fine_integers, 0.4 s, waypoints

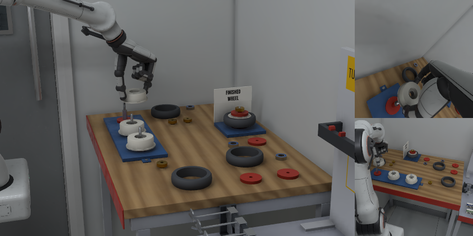R 549 223 113, -1 -1 -100, 89 45 -2, 47, tips 21 19 177, 21 110 174, 9 64 89, -15 61 80, -31 59 72. Base. Camera 219 -1579 590, 24 92 -30, 97 -26 -2
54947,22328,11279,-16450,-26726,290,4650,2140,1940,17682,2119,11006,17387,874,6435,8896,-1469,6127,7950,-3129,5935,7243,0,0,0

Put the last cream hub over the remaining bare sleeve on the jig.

52167,22831,10302,-16210,-26263,2071,3029,2253,3582,17443,2328,9635,17152,877,6383,8985,-1504,6177,7914,-3026,5857,7321,-19,-4,-8
